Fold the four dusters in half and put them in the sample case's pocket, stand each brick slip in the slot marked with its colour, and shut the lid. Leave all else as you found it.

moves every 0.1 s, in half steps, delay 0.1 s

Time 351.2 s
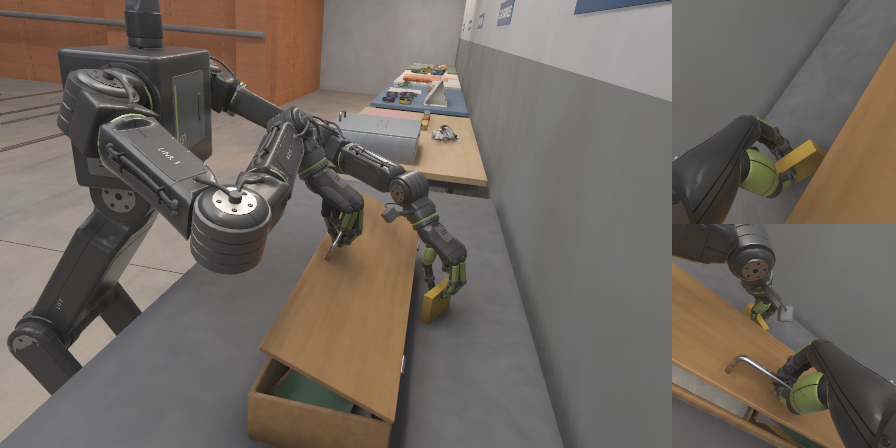C522 R507584453498600500598502479000t515542623i522552624m506552623r490543555l478542551e470552384 L562616463503600498422504563014t515469624i523439625m506439625r490460563l479461557e492558536

hold
Lr500500497
Lr500500497l500500498
hold
L497486503
L497470503i498511496r499499498l500499498
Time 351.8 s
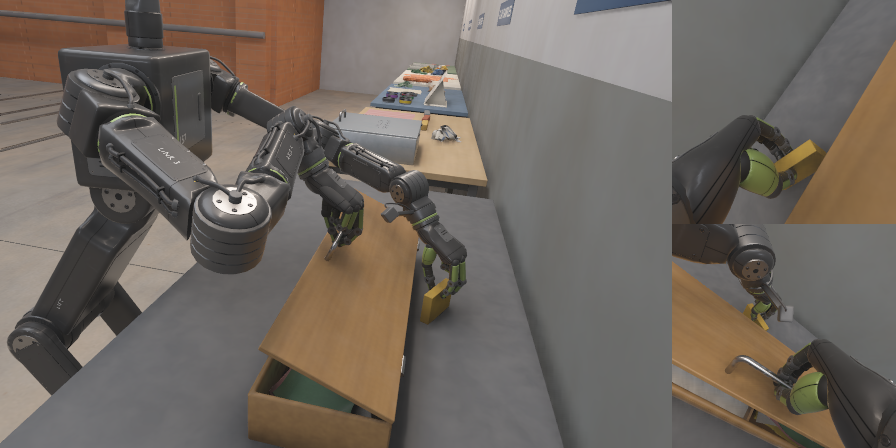C522 R507584453498600500598502479000t515542623i522552624m506552623r490543555l478542551e470552384 L562616463503600498422504563014t515469624i524439625m506440625r491460559l479461553e492558536

L497446503
L498426507
L499412514e514460522
L501412523500502500500r500498499l500499499e514458525
L500418543500504500500e510464539
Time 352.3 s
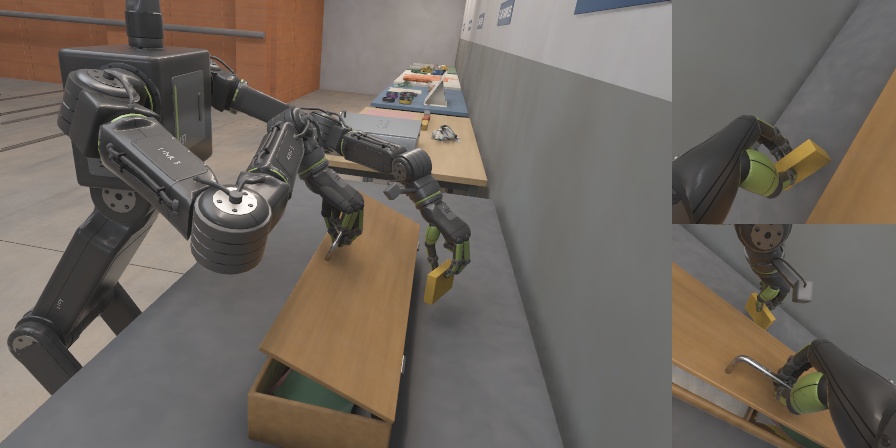C522 R507584453498600500598502479000t515542623i522552624m506551623r490543555l478542551e470552384 L562602465503600498422504563014t515469624i523439625m506440625r490460557l479460552e494553541

L495424562498508501500e504472557
L493434577500510500500e498478568
L489448586500512500500e492482573
L488458587500514500500
L486466588498516501500
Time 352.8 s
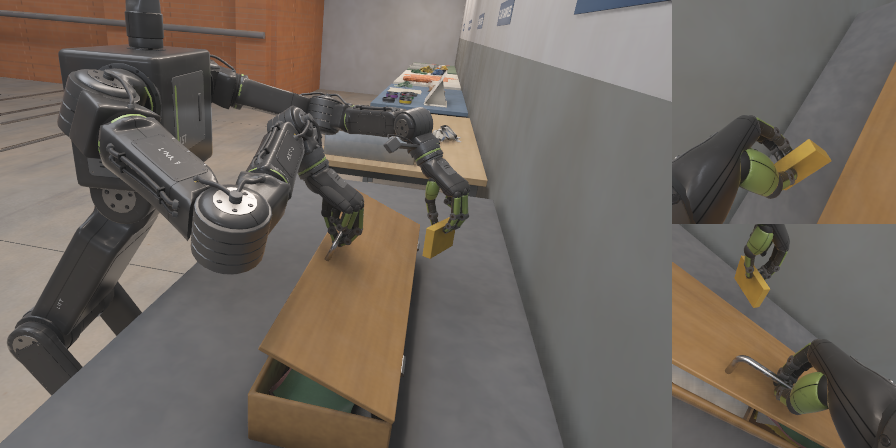C522 R507584453498600500598502479000t515542623i522552624m506552623r490543555l478542551e470552384 L562585481503600497427504568014t515469624i523439625m506440625r490458556l478459551e494545557

L483472591500518500500
L482476595500518500500
L480480594500520500500
L479484595501522502500
L477488593501522502500
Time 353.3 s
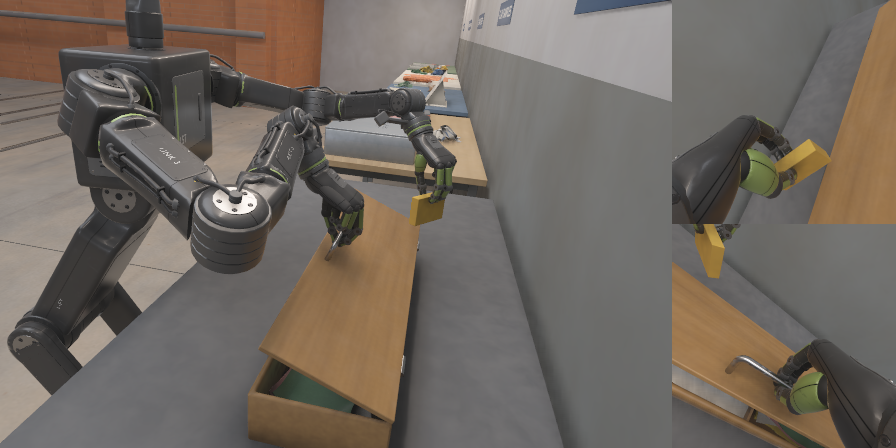C522 R507584453498600500598502479000t515542623i522552624m506552623r490543555l478542551e470552384 L557578508503600497441504581014t515469624i523439625m506440625r490458556l478459551e486545579

L475494593500524500500
L473496592500526500500e471498543
L472498593501526502500e471492540
L472496593500528500500
L471496591500530500500
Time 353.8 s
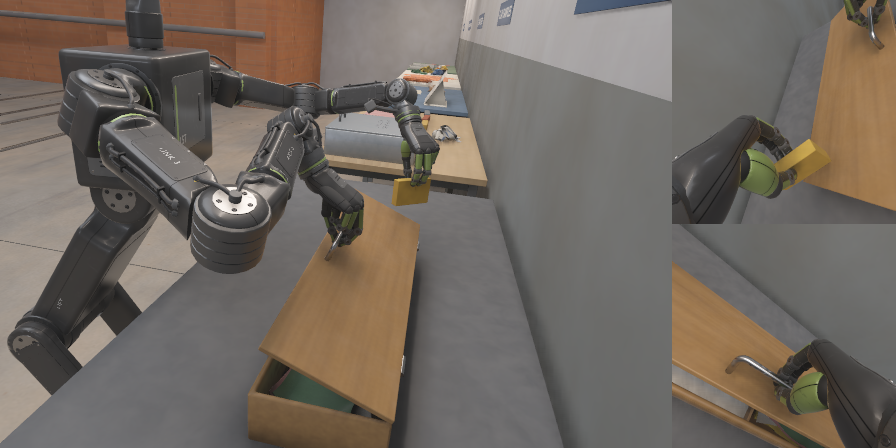C522 R507584453498600500598502479000t515542623i522552624m506552623r490543555l478542551e470552384 L552577530502600497459504591014t515469624i523439625m506440625r490458556l478459551e479544590

L468498586501530502500
L466500580501530502500
L466506571500528500500t501476491i499510497m500514493r500499500l500499500
L468516561500526500500
L474520546501520502500
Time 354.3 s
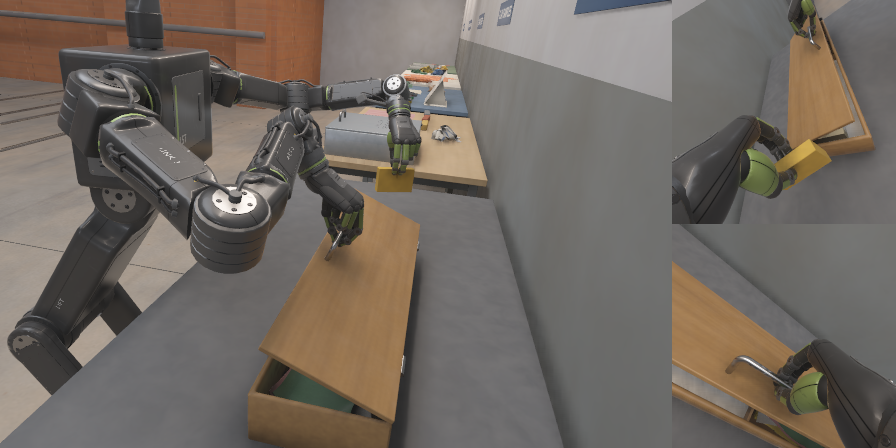C522 R507584453498600500598502479000t515542623i522552624m506552623r490543555l478542551e470552384 L544578553501600496485504599014t515469624i523439625m506440625r490458556l478459551e472544597

L479516531501514502500
L486506517502510499500
L491500508
hold
L497496497501500502500
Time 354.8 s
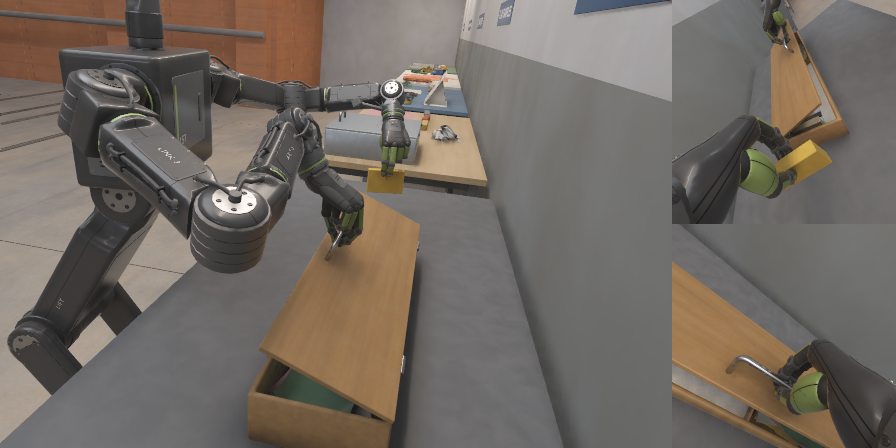C522 R507584453498600500598502479000t515542623i522552624m506552623r490543555l478542551e470552384 L540582561501600496497504600014t515469624i524439625m507440625r490457556l478458551e470545599

hold
hold
R500490497 L497496500
R506486498
R510480497
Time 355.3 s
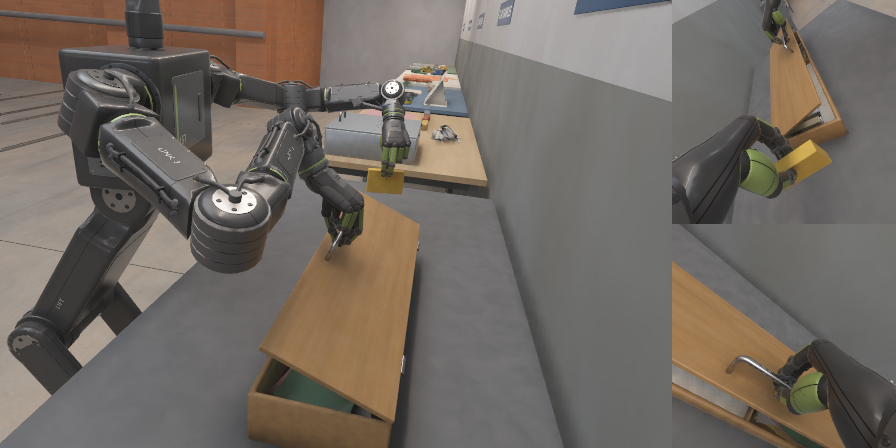C522 R508584453498600500598502479000t515542623i522552624m506551623r490543555l478542551e470552384 L540582561500600496497504600014t515469624i524439625m507440625r490457556l478458551e470545599

R516474494
R523470493
R526468493501500502500
R528466492
R529468491
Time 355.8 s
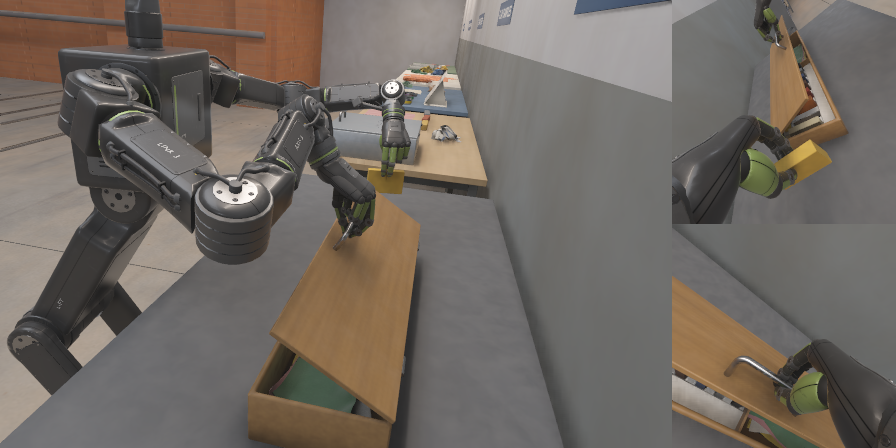C522 R514577452498600500598502479000t514542623i522551624m505551623r490543555l478542551e472548385 L540582561500600496497504600014t515469624i524439625m507440625r490457556l478458551e470545599

R532470491
R532472491501500502500
R533474490
R533474490
R533478490
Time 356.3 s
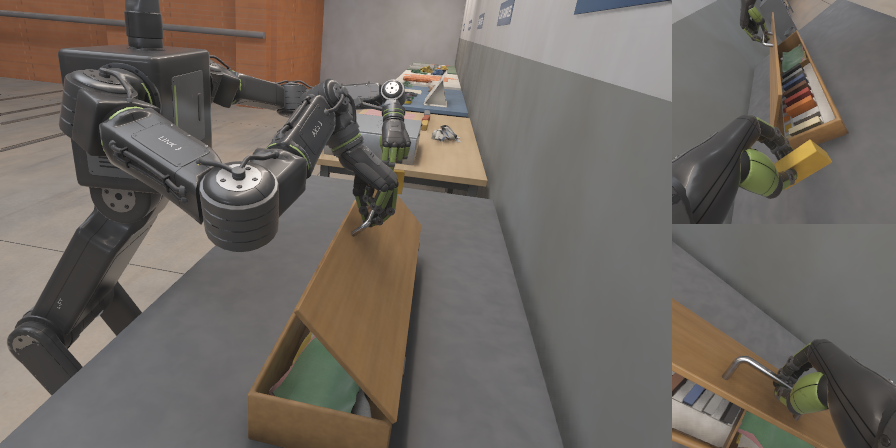C522 R522571451497600501598504479000t514542623i522551624m505551623r490543555l478542551e473545386 L540582561500600496497504600014t515469624i524439625m507440625r490457556l478458551e470545599

R533478490e508484506
R535480488501500502500e508482506
R535482488e508482506 Li498509497m498515492
R538482489503498503500e510488512
R538486489502498506500e510490512
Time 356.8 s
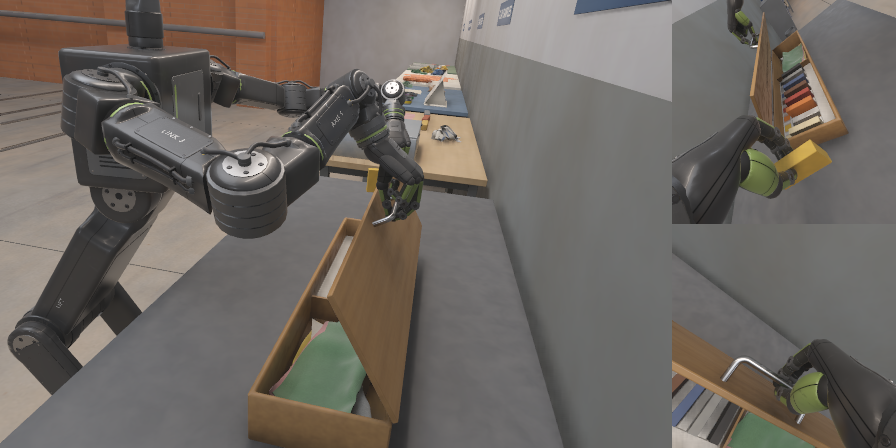C522 R532567448495600501598505479000t514542623i522550624m505550623r490543555l478542551e475541387 L540582561500600496497504600014t515469624i524439625m507440625r490457556l478458551e470545599

R538486489502500506500
R538488489502500506500
R539490487502500506500
R539492487502500506500
R538494489501500504500
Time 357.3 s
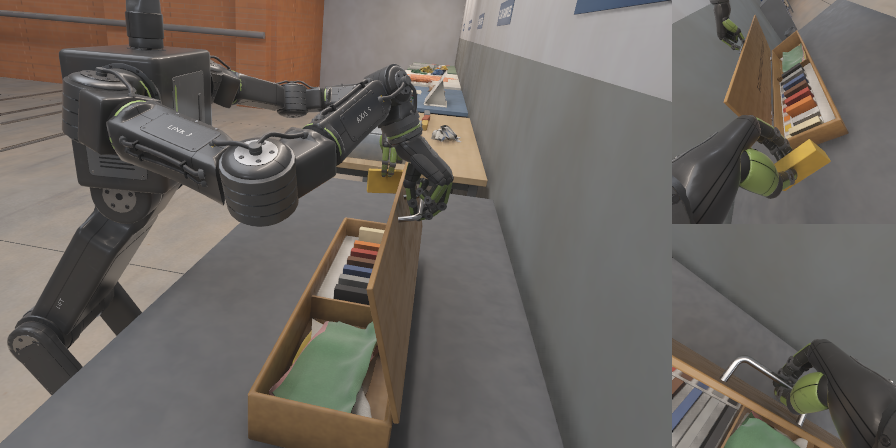C522 R543565446489599503597512479000t514542623i522551624m505551623r490543555l478542551e478538391 L540582561500600496497504600014t515469624i523439625m506440625r490457556l478458551e470545599

R536496487501500504500
R533498490501500504500
R526498491501500504500
R519498491
R512496495
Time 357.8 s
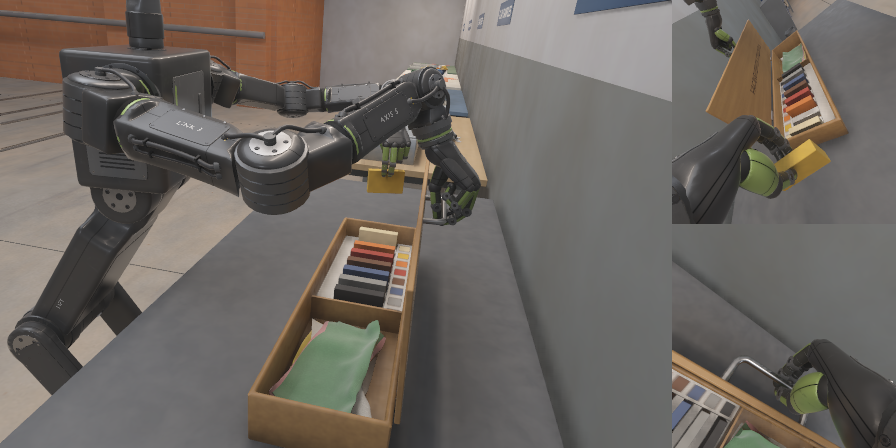C522 R552565444483598503596518480000t514542623i522551624m505551623r490543555l478542551e482537397 L540582561500600496497504600014t515469624i523439625m506440625r490457556l478458551e470545599

R505494496502500499500
hold
hold
L494498484500502500500
L492500470500506500500
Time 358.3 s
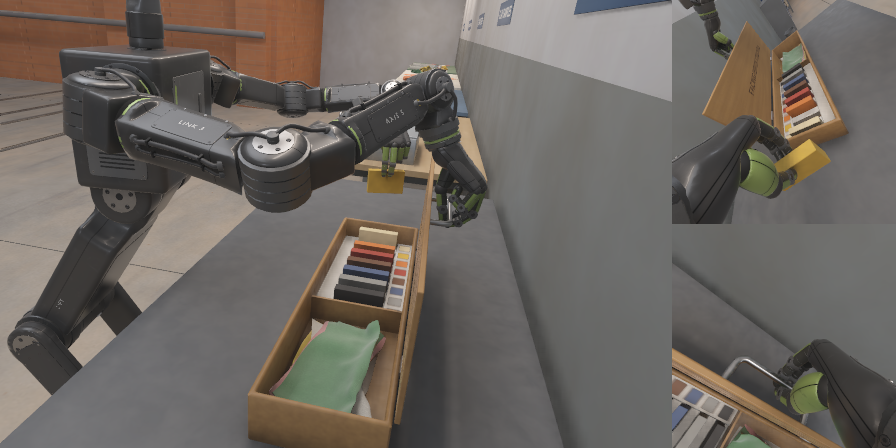C522 R554566444483598504596518480000t514542623i522551624m505551623r490543555l478542551e482536398 L540582561500600496497504600014t515469624i523439625m506440625r490457556l478458551e470545599

L491502453500510500500e512502487
L489504441499512498500e517506483
L488506431499514498500e519508479
R497494497 L487508427500514500500
L486506425500514500500
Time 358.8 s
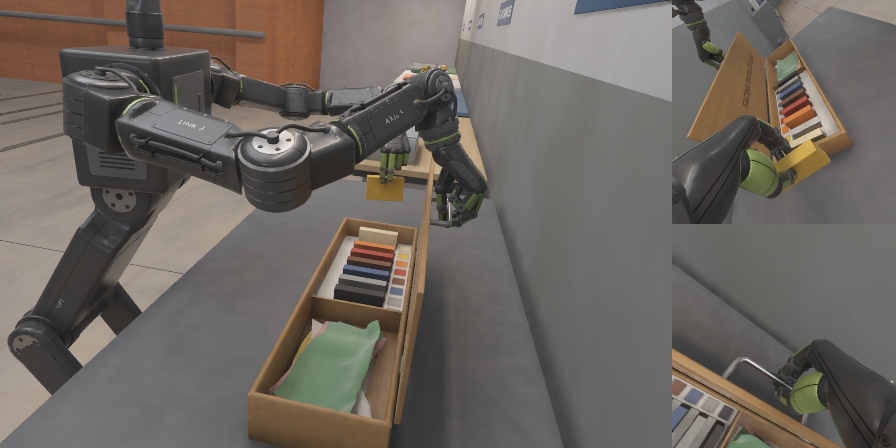C522 R554566444483598504596518480000t514542623i522551624m505551623r490543555l478542551e482536398 L538585547499600496508504600014t515469624i523439625m506440625r490457556l478458551e474547595

L486506425500514500500
L486508425500514500500
L487508424500512500500
L487512427499508498500
Rt501510497i499491496m500497499 L487518432499506498500
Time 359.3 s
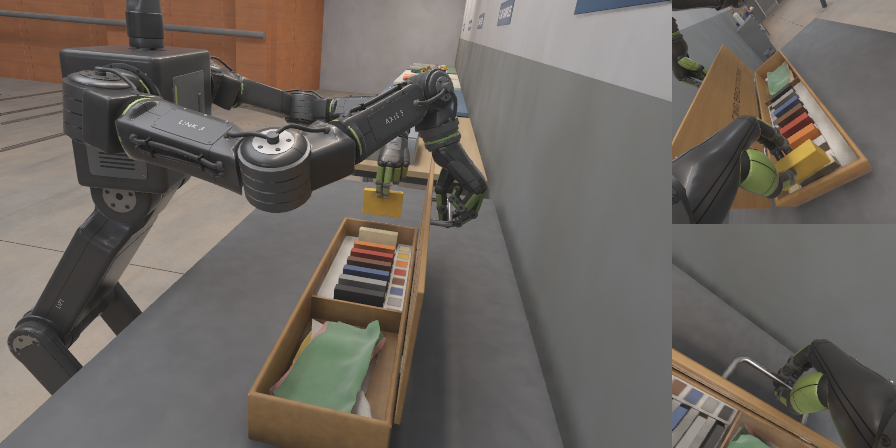C522 R554566443483598504596518480000t514542623i522551624m505551623r490543555l478542551e482536398 L535588529499600496519504598014t515469624i523439625m506440625r490457556l478458551e479550588

L487528448
L490534464e508512482
L493532480t500475490i499509497
Rt500511496m500497498 L497522490
L497512497
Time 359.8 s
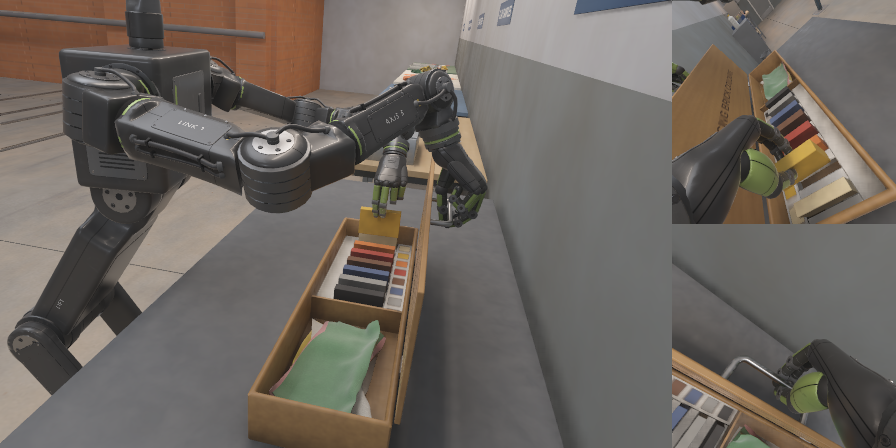C522 R554566443483598504596518480000t515542624i523551624m506550623r490543555l478542551e482536398 L533596517499600496522504598014t515469624i523439625m506440625r490457556l478458551e481554583

hold
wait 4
L496494498
hold
R497494500500500500500
hold
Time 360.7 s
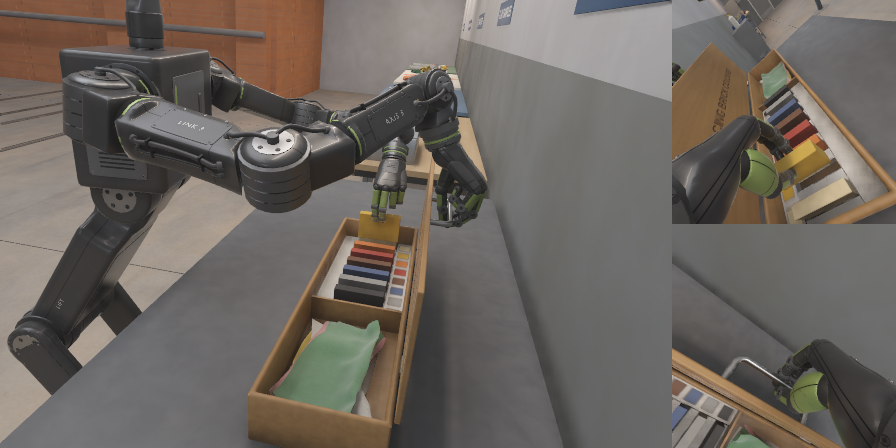C522 R554566443483598504596518480000t515542624i523551624m506550623r490543555l478542551e482536398 L533598516499600496522505598014t515469624i523439625m506440625r490457556l478458551e480555583

hold
L496498498503500500500
L495502497506502500500
L495506497507506502500
L496508498
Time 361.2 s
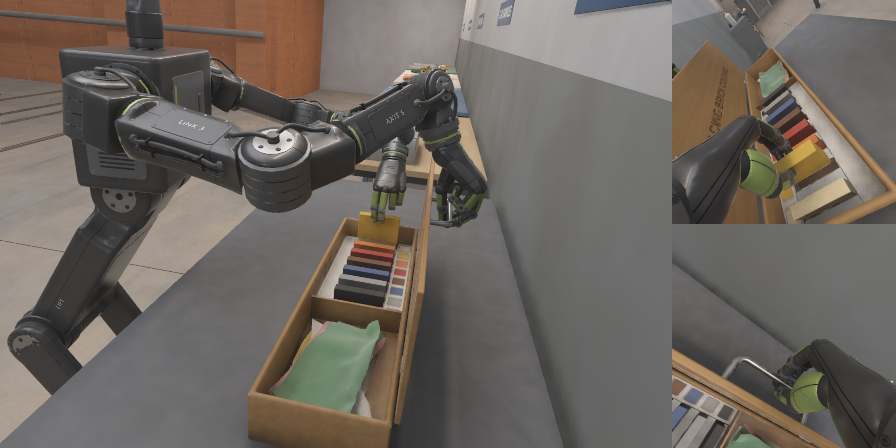C522 R554566443483598504596518479000t515542624i523551624m506550623r490543555l478542551e482536398 L532598516498600498523502597014t515469624i523439625m506440625r490457556l478458551e481555583

L496506498
L494506500502500499500
L496506498
Rt502511496i498490496 L497508500
L497508500
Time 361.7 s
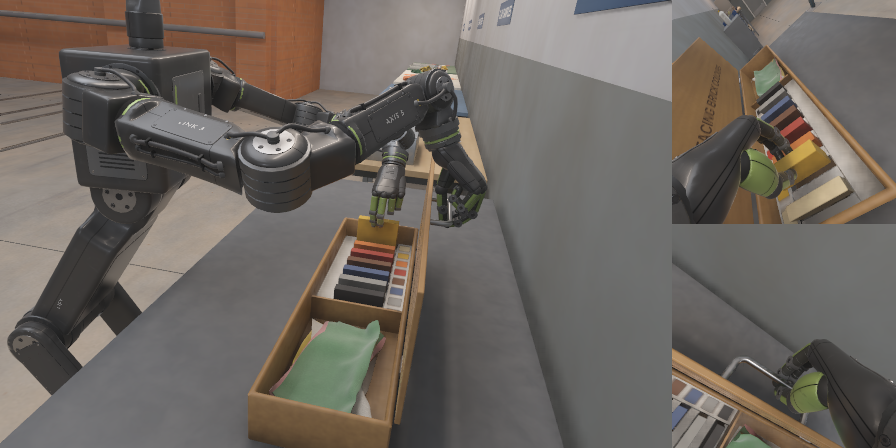C522 R554566443483598504596518479000t515542624i523551624m506550623r490543555l478542551e482536398 L532602516498600500524500597014t515469624i523439625m506440625r490457556l478458551e481556581

L497508500
L497508500
L497506500
L497506500
L497506500
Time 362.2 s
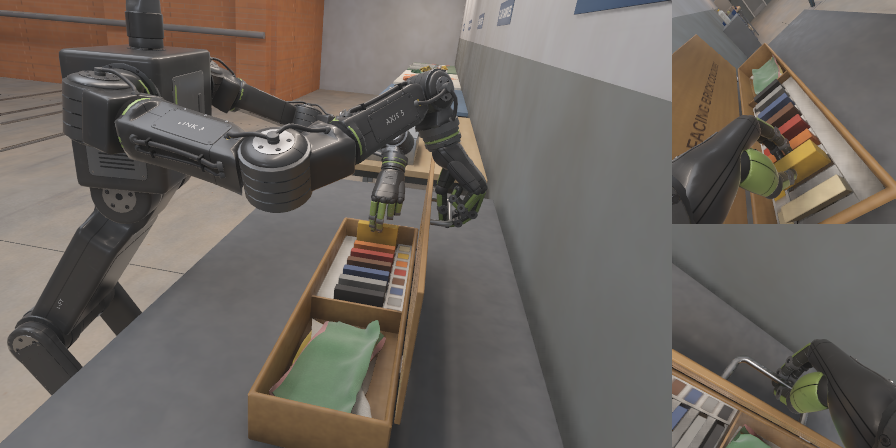C522 R554566443483598504596518479000t515542624i524551624m506550623r490543555l478542551e482536398 L532604516498600500524500597014t515469624i523439625m506440625r490457556l478458551e481557581

L497508500
L497506500
L497506500
L497506500
L497508500
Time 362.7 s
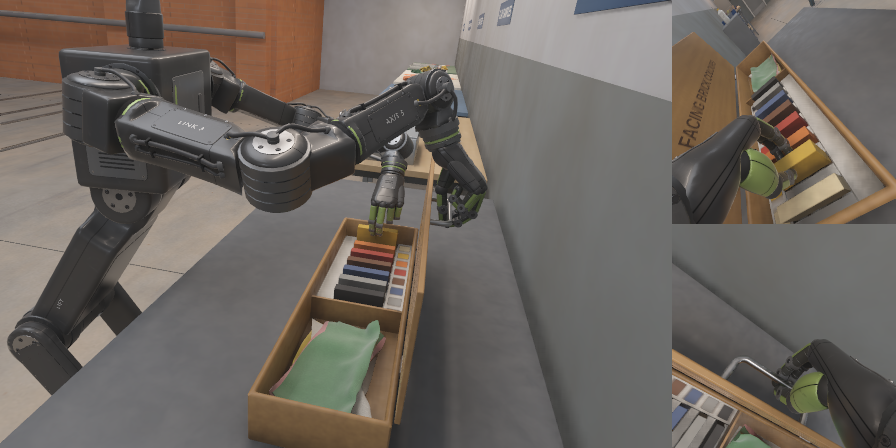C522 R554566443483598504596518479000t515542624i524551624m506550623r490543555l478542551e482536398 L532607516498600500524500597014t515469624i523439625m506440625r490457556l478458551e481558581

L497508500
L497506500
L497506500
L497506500
L497506500
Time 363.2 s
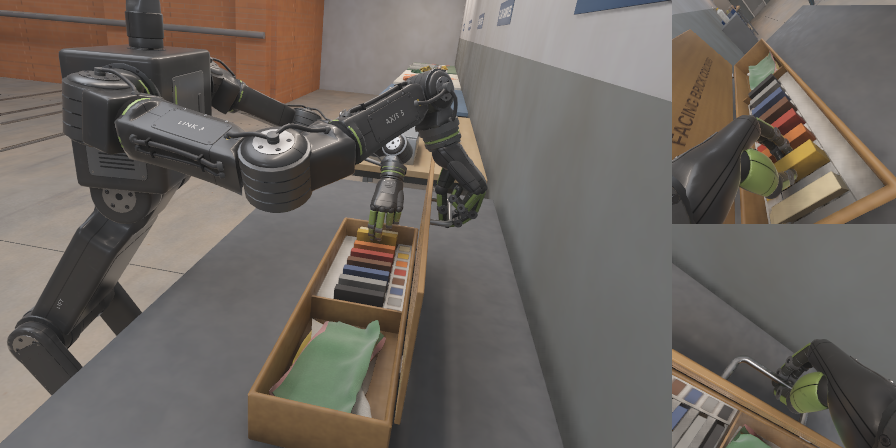C522 R554566443483598504596518479000t515542624i524551624m506550623r490543555l478542551e482536398 L532611516498600500524501597014t515469624i523439625m506440625r490457556l478458551e480559580

L497506500
L497508500
L497508500
L497508500t500475491i499508498
R497496500 L497494500
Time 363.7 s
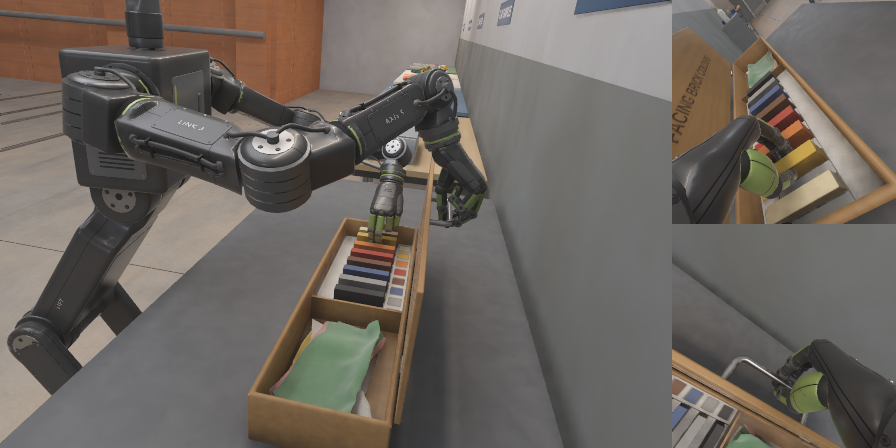C522 R554566443483598504596518479000t515542624i524551624m506550623r490543555l478542551e482536398 L532613516498600500524501597014t515469624i523439625m506440625r490457556l478458551e480560580

hold
hold
hold
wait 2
L496498498t500484495i500505498m500509495
L497498500t500497500i500501500m500502500
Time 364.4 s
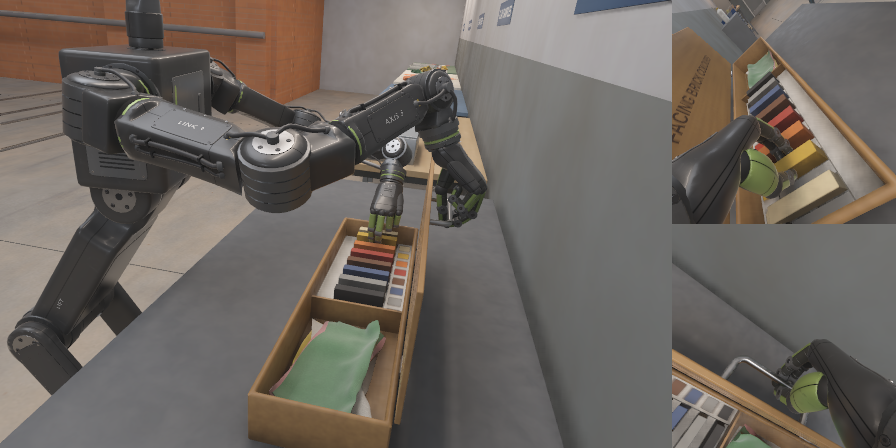C522 R554566443483598504596518479000t515542624i524550624m506550623r490543555l478542551e482536398 L532612516498600500524501597014t514469624i523439625m506440625r490457556l478458551e480560580

Lt500502500i500498500m500498500
Lt500503500i499496500m500496500
hold
Rt502512496i497490495 Lm500498500
Li500499500
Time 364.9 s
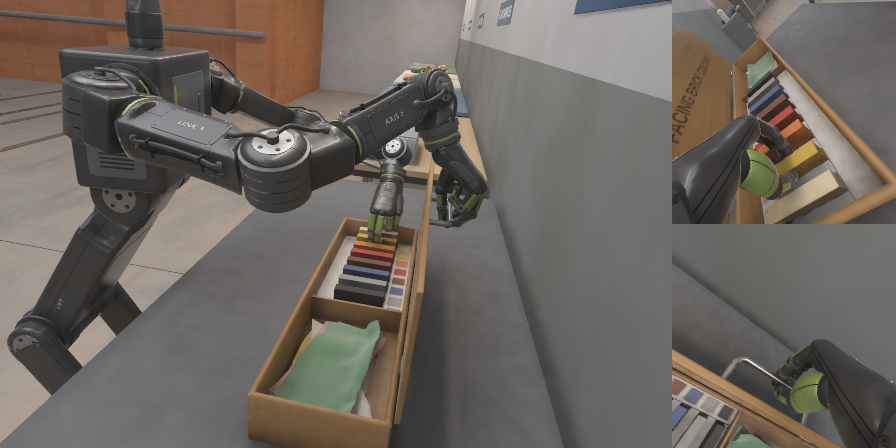C522 R554566443483598504596518479000t515542624i524550624m506550623r490543555l478542551e482536398 L532612516498600500524501597021t514473625i523436625m506437625r490457556l478458551e480560580

hold
L497498503m499498500
L497496503i500499500
L497490500t500501500m500497500
L499480498
L497470500t500502500i500498500m501497500r500501502l500501501
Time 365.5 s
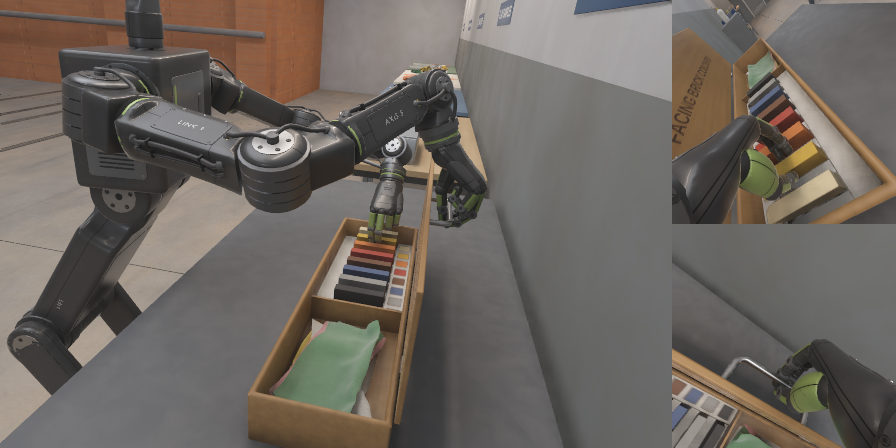C522 R554566443483598504596518479000t515542624i523550624m506550623r490543555l478542551e482536398 L532611516498600500524501597024t514473624i523434625m505435625r490457556l478458551e480560580

L497462500i501498500r500500504l501502505
L498454501t501503500i501495500m500496500r500501504l500502504
L498444507500498500500r500502506l501502504
L497438521497492500500t501506500i500493500m500493501r500502505l500501504
L495438549496486498500t500505500r500501504l501501504
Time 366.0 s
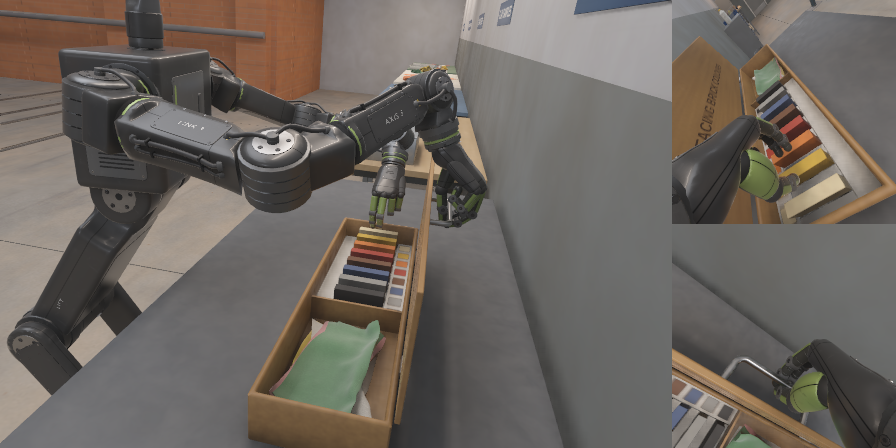C522 R554566443483598504596518479000t515542624i523550624m506550623r490543555l478542551e482536398 L532600518499600500523501597032t515476624i524429625m506430625r490459562l478461556e481556582

L493444572496480498500t500508500i500493500m500493500l500500503
L490450577494476500500r500500502e462472560
L487454574494476500500t500507500i500494500m500493500e460472555
L486456573497476500500
L483458572497476500500t500506500i500494500m500493500
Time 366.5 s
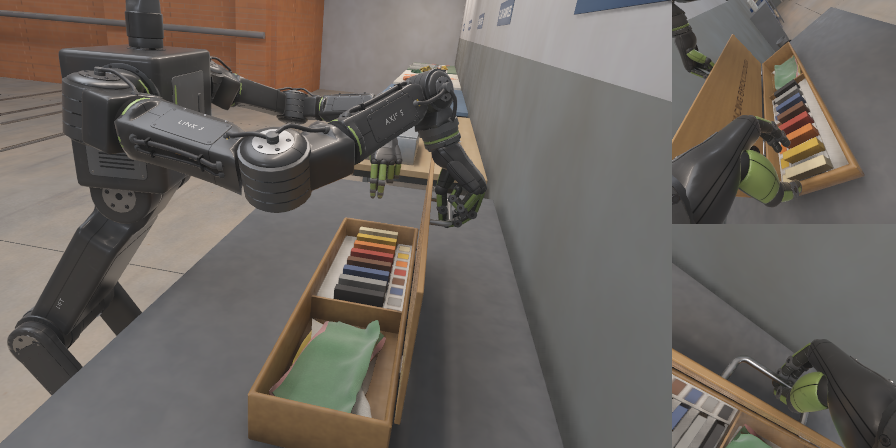C522 R554566443483598504596518479000t515542624i523550624m506550623r490543555l478542551e482536398 L530586536500600495503505600051t515486625i524420625m506420625r490460566l478461559e471549596

L482460574497476500500m500496500
L479462576497474500500t500506500i500494500m500494500
L476464576497472500500
L473466579497472500500t500506500i500494500m500495500
L471470580499472498500
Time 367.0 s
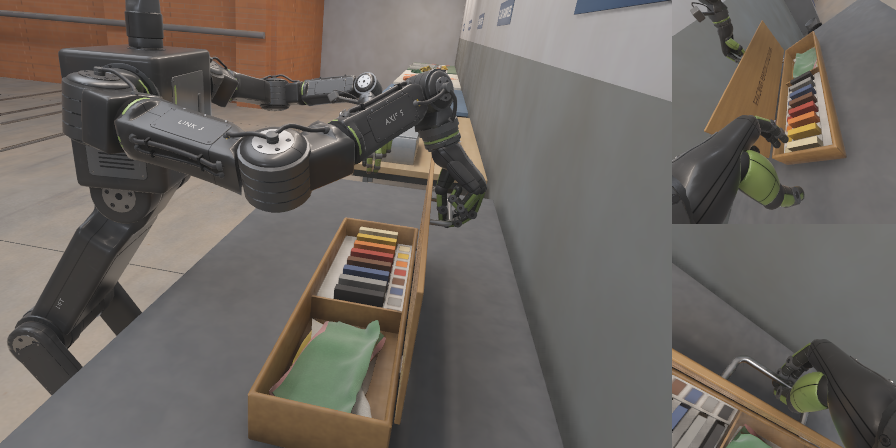C522 R554566443483598504596518479000t515542624i523550624m506550623r490543555l478542551e482536398 L525577556502600493479507598066t515493625i524413625m506412625r490460566l478461559e456543609

L469476577499472498500t500505500i500495500m500496500
L471478570497474500500
L474484559498478501500t500503500m500497500
L478490545500482500500i500499500
L485494529500488500500
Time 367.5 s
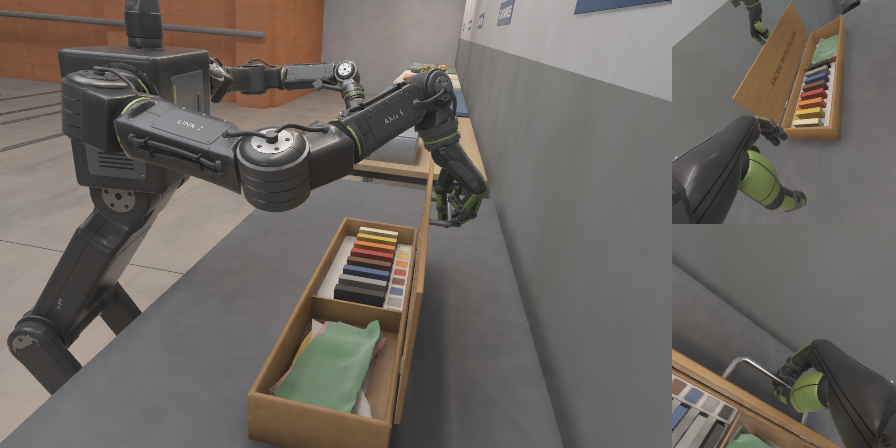C522 R554566443483598504596518479000t515542624i523550624m506550623r490543555l478542551e482536398 L519571575504600492457509590077t515499625i524407626m506407625r490460566l478461559e438534618

L492496512
hold
hold
hold
hold
hold
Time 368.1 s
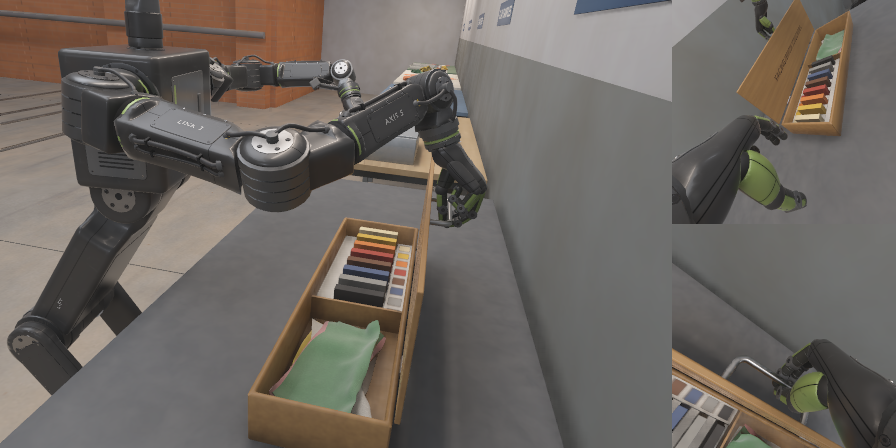C522 R554566443483598504596518479000t515542624i523550624m506550623r490543555l478542551e482536398 L518571577504600492454509588078t515500625i524407626m506407625r490460566l478461559e434532619

hold
L497496497
hold
Rt503512496
L496498498
hold
R494494500
R487494500500500497500
R479494503
R473494505499500496500
R466494506498500494500
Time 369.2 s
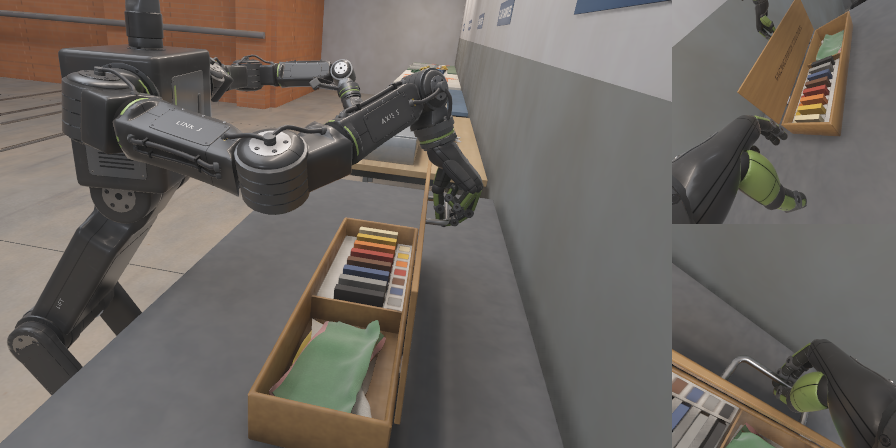C522 R552565444484599504596517479000t515542624i523550624m506550623r490543555l478542551e481537396 L518571577504600492454509588078t515500625i524407626m506407625r490460566l478461559e434532619

R458494507499500493500
R457496508499500493500
R457498508498500494500
R457500508498498494500
R457502508500498494500
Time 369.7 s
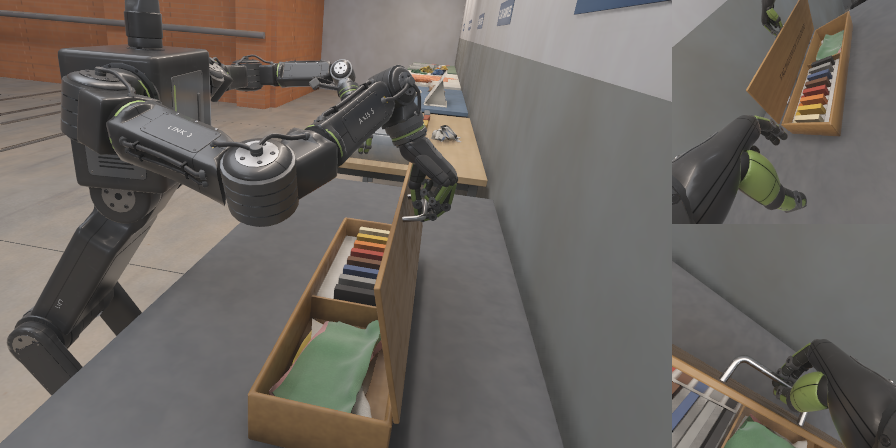C522 R542565446490599502597510479000t515542624i523550624m506550623r490543555l478542551e478539391 L517571577504600492454509588078t515500625i524407626m506407625r490460566l478461559e434532619

R455504509500500494500t503514495i499495498m500497499
R457504508498500494500t503513495i498494498
R457508508498500494500
R460510508i498492497m500496498e493504492
R461512507499500498500
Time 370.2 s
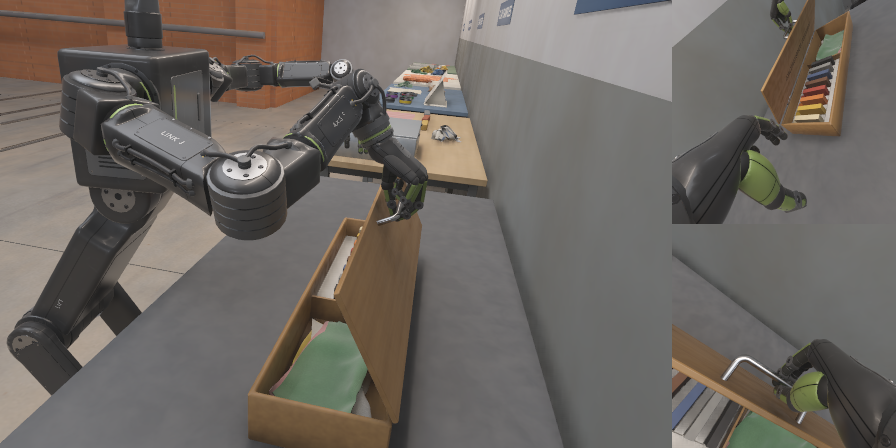C522 R530568449497600501598504479000t515543624i523551625m506550623r490543555l478542551e475543387 L517571577504600492454509588078t515500625i524407626m506407625r490460566l478461559e435532619

R461512507
R461516507
R461518507500500500500
R463518506
R464520507500500497500
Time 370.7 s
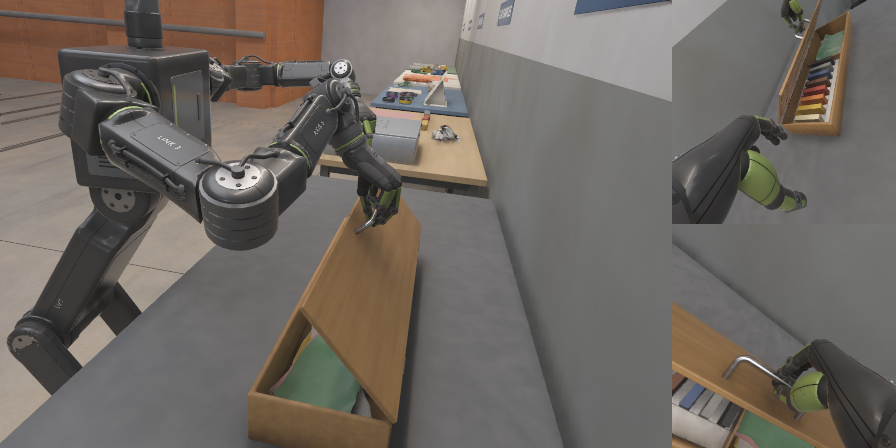C522 R520573451497600501598503479000t516543624i524551625m506550623r490543555l478542551e473546385 L518571577504600492454509588078t515500625i524407626m506407625r490460566l478461559e435532619

R466520506
R466522506
R468524506
R467526505499500498500
R468526506
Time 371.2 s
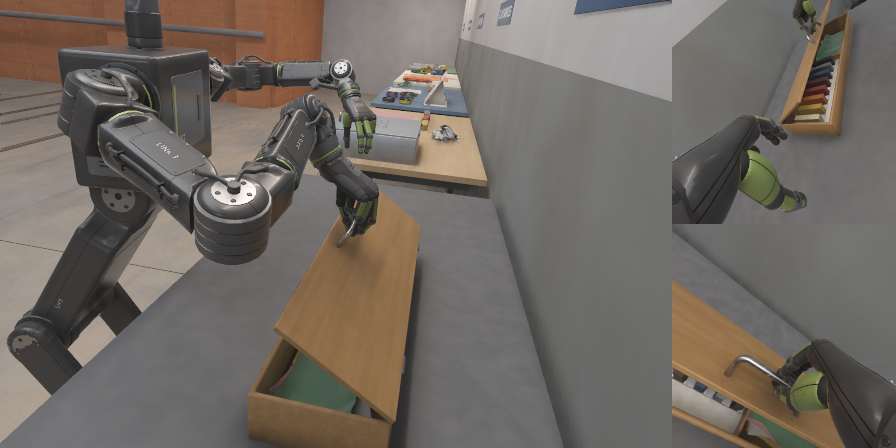C522 R512579453499600501598502479000t516542624i524551625m506549623r490543555l478542551e471550384 L518571577504600492454509588078t515500625i524407626m506407625r490460566l478461559e435532619

R470528505
R471530504e493514498
R474532504e493514498
R474532504499500498500e493516498
R476532502
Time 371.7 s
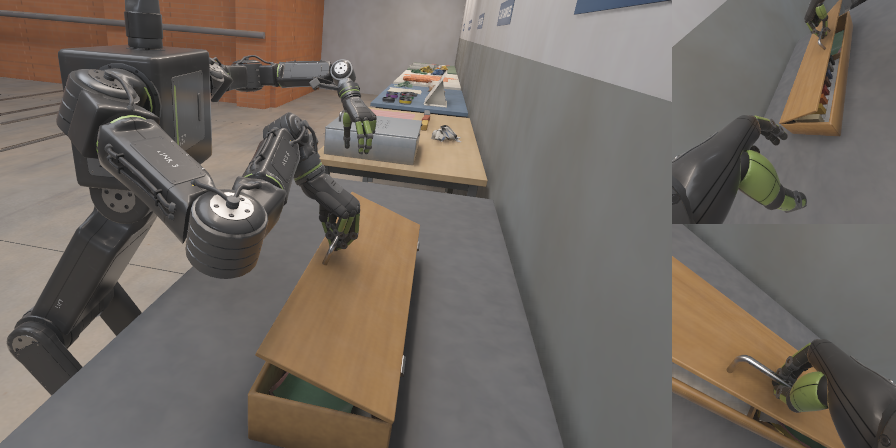C522 R505588454499600500598501479000t516543624i524551625m506549623r490543555l478542551e469555384 L518571577504600492454509588078t515500625i524407626m506407625r490460566l478461559e435532619

R480530501500500497500
R483526502
R486520502
R490514501
R493506501
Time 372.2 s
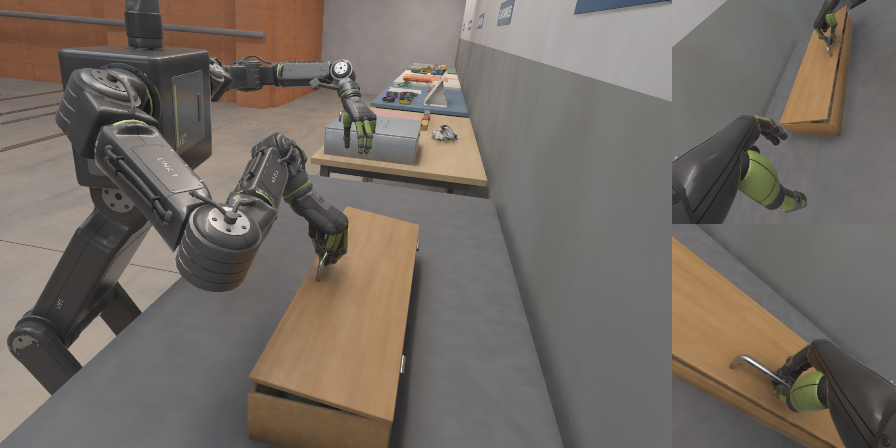C522 R501597455501600500598499479000t516543624i524552625m506550623r490543555l478542551e466560384 L518571577504600492454509588078t515500625i524407626m506407625r490460566l478461559e434532619

hold
hold
hold
R494498500
R494500500
R494502500
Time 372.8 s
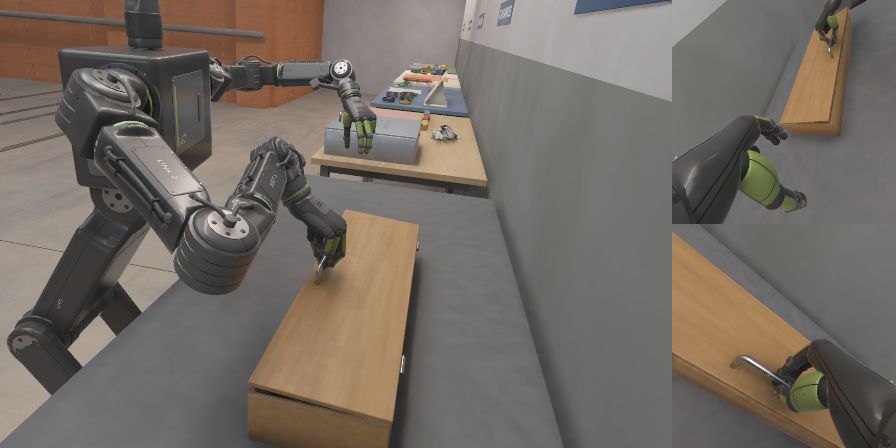C522 R501598455501600500598499479000t516543624i524552625m506550623r490543555l478542551e466561384 L518571577504600492454509588078t515500625i524407626m506407625r490460566l478461559e434532619

R493504498
R492504499
R493504501
R494504500t501511496i497490496
R494502500
